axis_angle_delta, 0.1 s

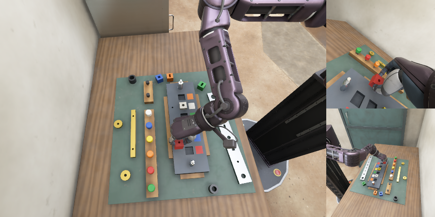R 540 -103 86, 15 7 -99, 93 -34 12, 12, tips 13 23 104, 13 56 105, 6 38 53, -8 35 48, -18 35 43. Base. Camera 630 17 599, -16 -43 -89, -91 41 -3

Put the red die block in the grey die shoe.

position: -2.5 2.1 -1.4; rotation: 0.67 -0.59 -0.45 1.0; gripper: 0.0; thumb: 0.1 1.2 -0.3; index: 0.1 -1.2 -0.3; middle: 0.0 0.0 0.0; ring: -0.1 0.1 -0.1; little: 0.0 0.0 0.0
base: 0.0 0.0 0.0
